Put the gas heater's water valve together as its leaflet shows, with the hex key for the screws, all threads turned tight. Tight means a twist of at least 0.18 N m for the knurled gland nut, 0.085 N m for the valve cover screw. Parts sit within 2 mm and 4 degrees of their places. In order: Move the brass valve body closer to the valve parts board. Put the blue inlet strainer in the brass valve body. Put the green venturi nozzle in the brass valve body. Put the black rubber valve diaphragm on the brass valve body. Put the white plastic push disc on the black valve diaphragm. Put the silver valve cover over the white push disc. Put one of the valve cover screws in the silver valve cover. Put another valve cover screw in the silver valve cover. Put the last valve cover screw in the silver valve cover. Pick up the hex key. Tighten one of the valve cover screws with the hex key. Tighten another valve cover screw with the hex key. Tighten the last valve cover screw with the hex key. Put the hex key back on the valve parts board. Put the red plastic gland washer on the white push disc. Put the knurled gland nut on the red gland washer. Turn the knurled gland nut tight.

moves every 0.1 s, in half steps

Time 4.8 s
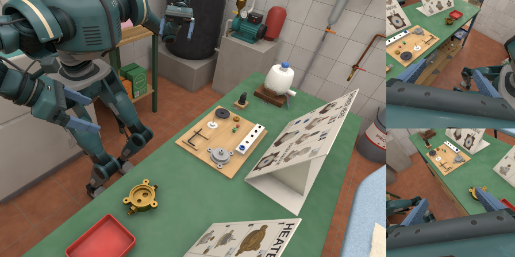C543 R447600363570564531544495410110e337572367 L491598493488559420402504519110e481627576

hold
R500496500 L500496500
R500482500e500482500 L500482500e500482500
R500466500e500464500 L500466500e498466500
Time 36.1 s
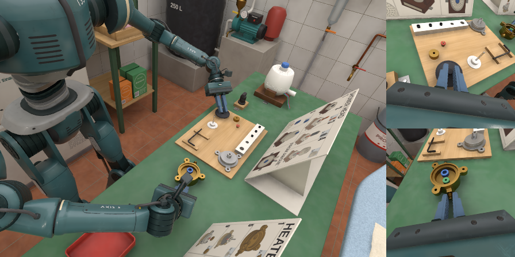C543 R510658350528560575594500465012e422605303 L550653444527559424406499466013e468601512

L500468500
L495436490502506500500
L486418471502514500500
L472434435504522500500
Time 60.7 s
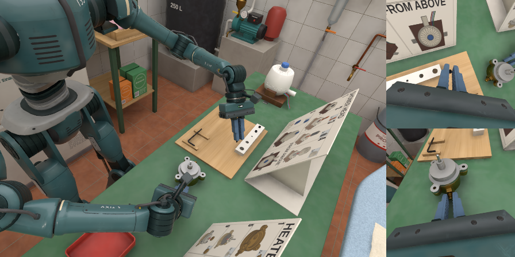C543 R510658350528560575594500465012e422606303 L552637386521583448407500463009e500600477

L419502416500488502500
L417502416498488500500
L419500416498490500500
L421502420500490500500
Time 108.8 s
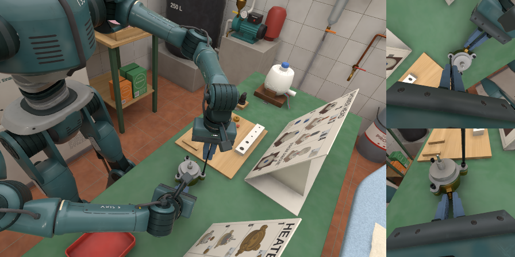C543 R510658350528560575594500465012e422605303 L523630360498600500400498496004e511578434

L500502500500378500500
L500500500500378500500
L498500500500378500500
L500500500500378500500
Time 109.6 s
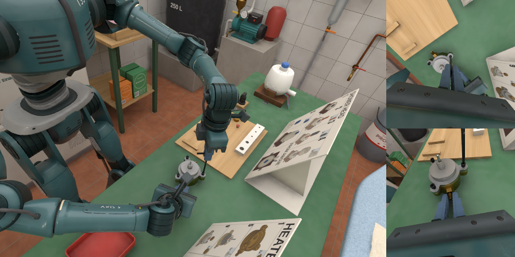C543 R510658350528560575594500465012e422605303 L523630360499600499523499403004e508585433

L500500498500378500500
L500500500500378500500
L500502500500380500500
L500504500500388500500
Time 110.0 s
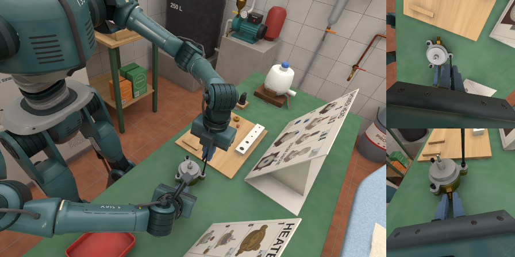C543 R510658350528560575594500465012e422605303 L523631359499600499590500456004e507588432

L500508500500428500500
L500508500500472500500
L500508500
L500506500
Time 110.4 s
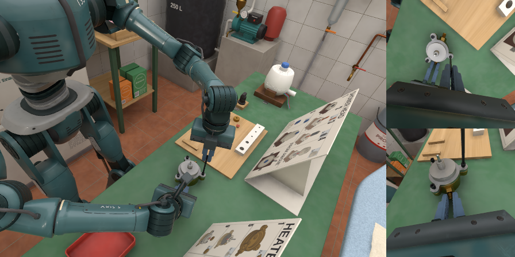C543 R510658350528560575594500465012e422605303 L523632359499600499597500477004e506590432

L500506500500500500500
hold
hold
L500500500500548500500
L500500500500598500500
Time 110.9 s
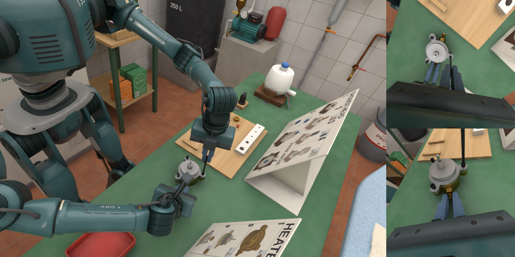C543 R510658350528560575594500465012e422605303 L523632359499600499594500465004e506590432

L500500500500620500500
L500500500500622500500
L500500500500622500500
L500500500500622500500e506486502
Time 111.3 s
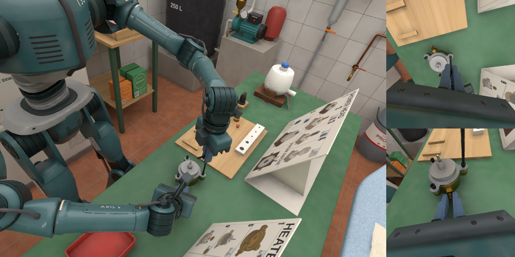C543 R510658350528560575594500465012e422605303 L523633359498600499532499405004e508585433

L500500500500622498500
L500500500500622498500
L502500500500622500500
L502500500500622500500
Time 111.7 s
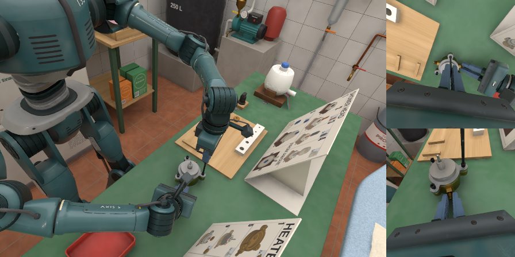C543 R510658350528560575594500465012e422605303 L523633360498600500447499415004e509582433

L502500500500622498500
L502500500498622498500
L502500500500622500500
L502500500500622500500
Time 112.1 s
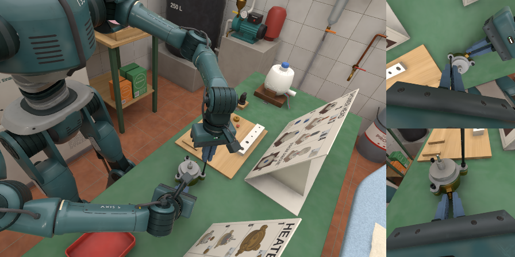C543 R510658350528560575594500465012e422605303 L523633360498600500401498488004e511579434

L500500500500622498500
L500500500498622498500e502496506
L502500500500622500500
L502500500500622500500
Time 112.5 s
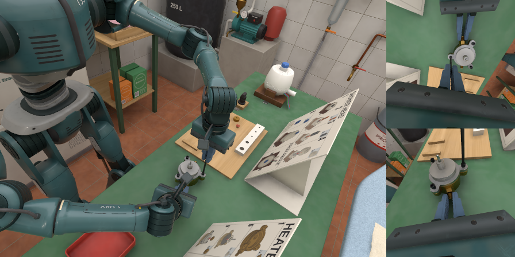C543 R510658350528560575594500465012e422605303 L523633360499600500428500569004e511577434

L502500500500624498500
L502500500500624498500
L502500500502622498500
L502500500502622498500
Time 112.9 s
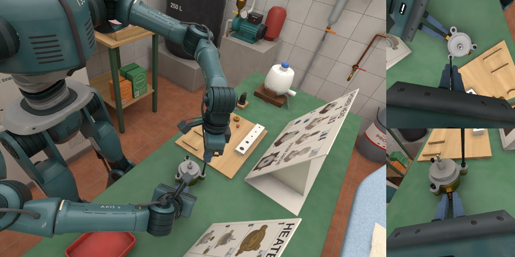C543 R510658350528560575594500465012e422605303 L523633360499600499509501600004e512574434

L502500500500622498500
L502498500500614498500
L502492500500568498500
L500484500500514498500
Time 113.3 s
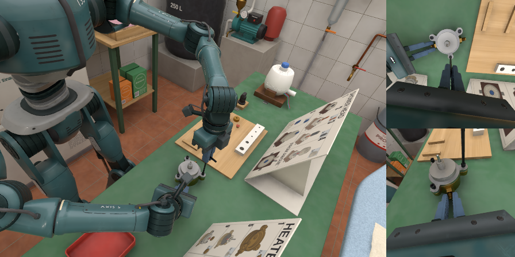C543 R510658350528560575594500465012e422605303 L523632360499600499573502568004e512572435

L500486500500450500500
L500496500500404500500
L500502500500384502500
L498500500500380502500
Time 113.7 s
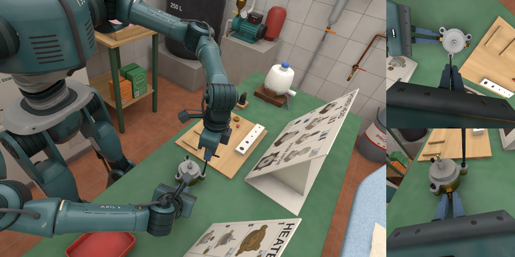C543 R510658350528560575594500465012e422605303 L523631360500600499526501597004e512572434

L498500500500380500500e496516498
L500500500500380500500
L498500500500378500500
L500500500498378500500
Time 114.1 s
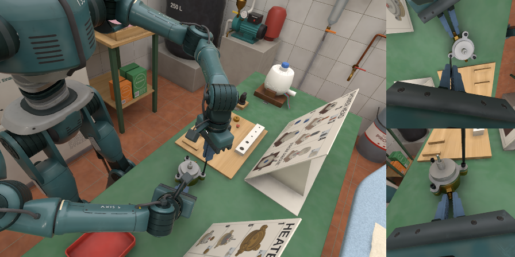C543 R510658350528560575594500465012e422605303 L523631360499600500442500581004e512575434

L498500500498378500500
L500500500500378500500
L500500500500380500500
L500500498500380500500
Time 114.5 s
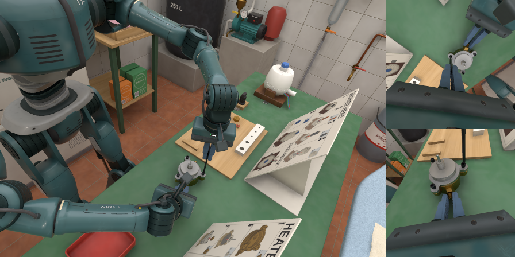C543 R510658350528560575594500465012e422605303 L523631360499600500400499507004e511577434

L500500500500378500500
L498502500500378500500
L500500500498378500500
L500500500500378500500
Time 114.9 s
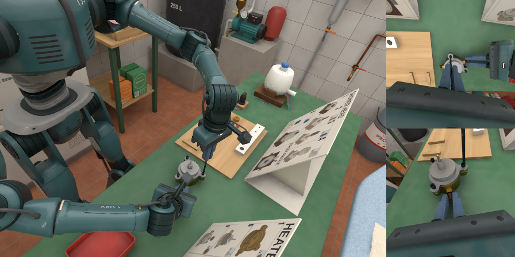C543 R510658350528560575594500465012e422605303 L523631360499600499431498427004e510580434

L500500500500378502500
L500500500500380500500e492522496
L500500500500380500500
L498502500500378500500
